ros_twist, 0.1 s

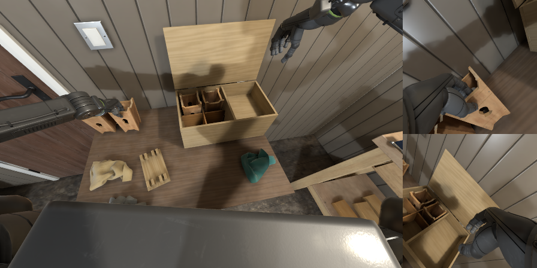R 543 -204 402, 0 0 -100, 92 40 0, 30, tips 13 18 104, 17 61 105, 4 61 105, -11 61 102, -23 63 92. L 515 396 134, 7 1 -100, -99 -14 -7, 4, tips 13 -32 105, 19 -48 106, 5 -48 106, -8 -35 48, -18 -34 43. Base. Head 3 57. Camera 124 5 610, 54 3 -84, 5 -100 0

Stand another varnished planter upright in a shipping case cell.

right_twist: {linear: {x: 0.000, y: 0.000, z: 0.000}, angular: {x: 0.00, y: 0.00, z: 0.00}}
right_gripper: {position: 0.030}
right_thumb: {thumb_x: 0.000, thumb_y: 0.000, thumb_z: 0.000}
right_index: {index_x: 0.000, index_y: 0.000, index_z: 0.000}
right_middle: {middle_x: 0.000, middle_y: 0.000, middle_z: 0.000}
right_ring: {ring_x: 0.000, ring_y: 0.000, ring_z: 0.000}
right_little: {little_x: 0.000, little_y: 0.000, little_z: 0.000}
left_twist: {linear: {x: -0.001, y: -0.002, z: 0.054}, angular: {x: 0.00, y: -0.10, z: 0.00}}
left_gripper: {position: 0.000}
left_thumb: {thumb_x: 0.000, thumb_y: 0.000, thumb_z: 0.000}
left_index: {index_x: 0.000, index_y: 0.000, index_z: 0.000}
left_middle: {middle_x: 0.000, middle_y: 0.000, middle_z: 0.000}
left_ring: {ring_x: 0.000, ring_y: 0.000, ring_z: 0.000}
left_little: {little_x: 0.000, little_y: 0.000, little_z: 0.000}
cmd_vel: {linear: {x: 0.000, y: 0.000}, angular: {z: 0.00}}
head: {pan: 0.00, tilt: 0.00}
